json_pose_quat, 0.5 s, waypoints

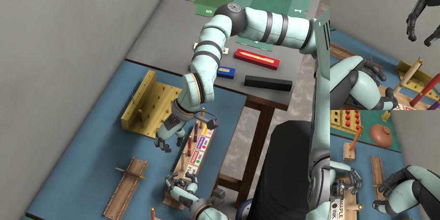R 458 144 1028, -14 -10 -98, 81 57 -18, 17, tips 13 24 105, 18 54 105, 3 54 106. L 428 160 927, 17 -96 -23, -98 -18 2, 9, tips 15 -24 91, 14 -55 92, 5 -37 62. Base. Camera 319 777 1999, 15 -60 -78, -97 -24 0
{"right": {"position": [0.458, 0.144, 1.028], "rotation": [0.040, -0.459, -0.884, 0.079], "gripper": 0.017, "thumb": [0.013, 0.024, 0.105], "index": [0.018, 0.054, 0.105], "middle": [0.003, 0.054, 0.106]}, "left": {"position": [0.428, 0.160, 0.927], "rotation": [0.404, 0.607, -0.496, 0.472], "gripper": 0.009, "thumb": [0.015, -0.024, 0.091], "index": [0.014, -0.055, 0.092], "middle": [0.005, -0.037, 0.062]}, "base": [0.000, 0.000, 0.000]}

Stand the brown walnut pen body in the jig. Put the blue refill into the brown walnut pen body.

{"right": {"position": [0.459, 0.144, 1.030], "rotation": [0.037, -0.459, -0.884, 0.076], "gripper": 0.018, "thumb": [0.013, 0.023, 0.105], "index": [0.018, 0.056, 0.106], "middle": [0.003, 0.053, 0.105]}, "left": {"position": [0.429, 0.159, 0.926]}}
